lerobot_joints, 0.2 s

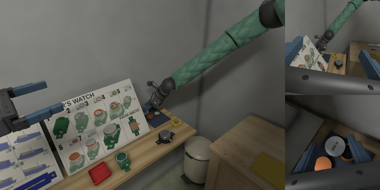R joints 90 34 -128 92 -130 11 44, 870 -87 54, 44 53 -72, 77 -64 0, 58. L joints 3 34 17 130 -71 69 -51, 579 289 412, 33 -94 -7, -93 -31 -20, 110. Torso joints 840. Camera 162 190 588, 81 -30 -51, -41 -91 -11
{"right_j1.pos": 90.1, "right_j2.pos": 33.7, "right_j3.pos": -127.9, "right_j4.pos": 92.4, "right_j5.pos": -130.1, "right_j6.pos": 10.7, "right_j7.pos": 44.3, "right_grip.pos": 53, "left_j1.pos": 3.3, "left_j2.pos": 34.0, "left_j3.pos": 16.6, "left_j4.pos": 130.4, "left_j5.pos": -71.5, "left_j6.pos": 69.4, "left_j7.pos": -51.4, "left_grip.pos": 100, "t1.pos": 840.3}

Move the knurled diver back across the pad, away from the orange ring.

{"right_j1.pos": 88.7, "right_j2.pos": 33.0, "right_j3.pos": -127.4, "right_j4.pos": 90.9, "right_j5.pos": -130.1, "right_j6.pos": 10.3, "right_j7.pos": 43.8, "right_grip.pos": 53, "left_j1.pos": 3.3, "left_j2.pos": 34.0, "left_j3.pos": 16.5, "left_j4.pos": 130.4, "left_j5.pos": -71.5, "left_j6.pos": 69.4, "left_j7.pos": -51.4, "left_grip.pos": 100, "t1.pos": 840.3}
